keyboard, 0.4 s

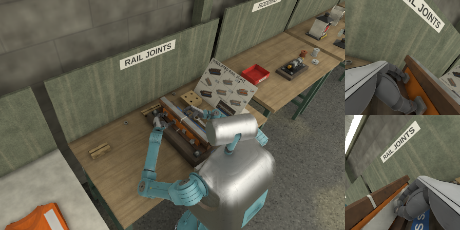R 172 1215 1106, -82 16 -56, -58 -28 77, 9, tips 14 29 124, 15 63 125, 6 44 64. L 65 1216 1073, 69 34 64, 68 0 -73, 71, tips 15 -4 125, 24 -90 125, 6 -90 125. Base. Camera 1329, 6 74 67, 100 -8 0

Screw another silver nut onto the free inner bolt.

R> a1 k11 l9 x9 thumb 3 10 -6 index 2 -8 -6 middle 0 1 0 L> x1
